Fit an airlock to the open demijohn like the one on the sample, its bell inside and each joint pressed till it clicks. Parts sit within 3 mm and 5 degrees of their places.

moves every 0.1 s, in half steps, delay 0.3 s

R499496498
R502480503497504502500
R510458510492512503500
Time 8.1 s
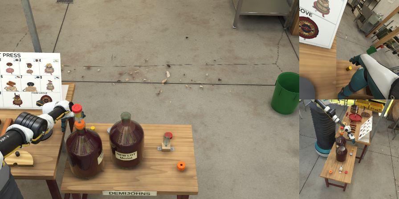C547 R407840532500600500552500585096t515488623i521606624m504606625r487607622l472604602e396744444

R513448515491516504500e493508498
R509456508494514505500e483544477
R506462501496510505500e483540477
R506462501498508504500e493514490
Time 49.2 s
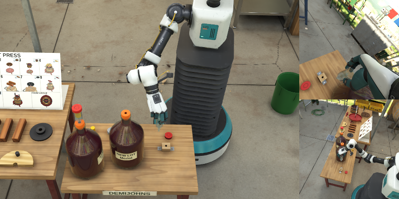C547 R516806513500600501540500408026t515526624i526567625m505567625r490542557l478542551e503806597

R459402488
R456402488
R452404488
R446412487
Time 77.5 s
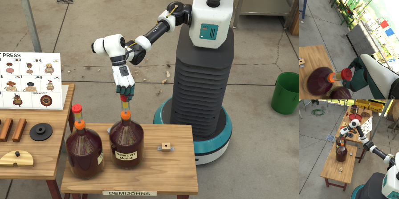C547 R478765506488599492549499413022t515521625i515573626m507544564r490543557l479541552e486768585

Rt500502500i500498500
R503494500t500499500i500501500
R504484502t500497500i500503500
R504476502t500495500i500505500
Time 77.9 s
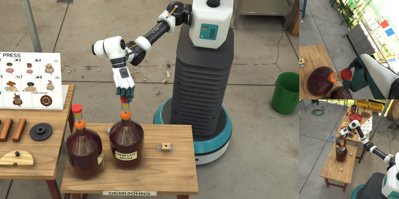C547 R478767506488599492549499413023t515521624i515573626m507544564r490543557l479541552e486770586

R502472503t500493500i500506500m500499504r500500503l500498502
R502470503t500495500i500504500m500500506r500500504l501498503
R504478502t500498500i500501500m500500506r500498506l500498506
R503490500m500500506r500499504
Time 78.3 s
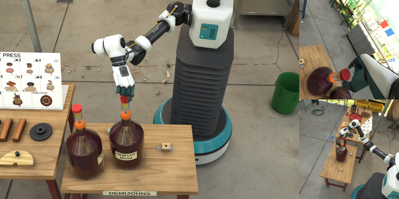C547 R479764506488599492549499413029t515517625i515577626m507544564r490543557l479541552e486768585

hold
Rr500500502l500500502
Rt501500500
Rt516507500i501510499m499501506r500500502
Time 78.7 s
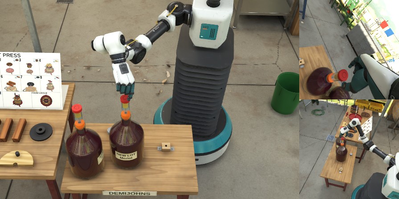C547 R478761506488599492549499413033t514514625i515580626m507543572r490541563l478539558e487766584

Rt542529493i503532494m498510531r500498517l501498505
Rt553551477i507547485m497552551r496524549l497507528
Rt537567460i508551474m498596531r490575549l487543544
Rt504565455i509530480m500595500r492598519l477573528
Rt486543469i506515487r496578488l481573501
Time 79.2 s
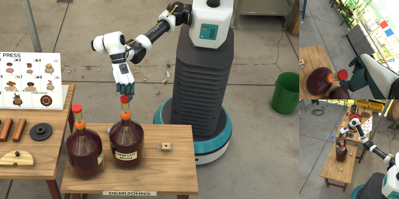C547 R478761506488599492549499413031t532521625i516591625m506544583r490540568l478538560e487766584

Rt484522484i503502498l494537490
Rt493503499i498494507m500501499r501510491l501510494
Rt497487509i491462525m499463518r501483511l502495503
Rt491471514i491430527m500414506r504430513l508462510
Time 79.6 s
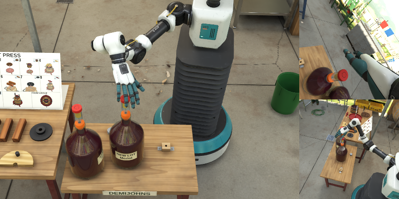C547 R478761506488599492549499413030t565597577i526639601m504644611r482631610l458604600e487766584

Rt479459510i494422516m502406471r507404481l516430489
Rt468454497i499443501m502435453r507424454l516436467
Rt476468494r504468452l518467459
Rt485484496m501496487l508494476
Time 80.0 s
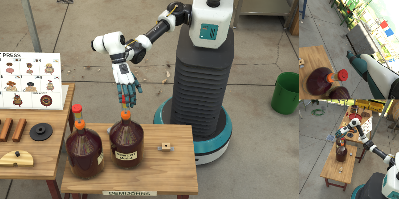C547 R478761506488599492549499413002t554591584i518606624m504608625r483616617l461603600e487766584

Rt495495498i501494498m500499494r500500492l501499490
R504498502t496497498m500500496r500500497l500500495
R502506499
R498514497t498498499i500499500
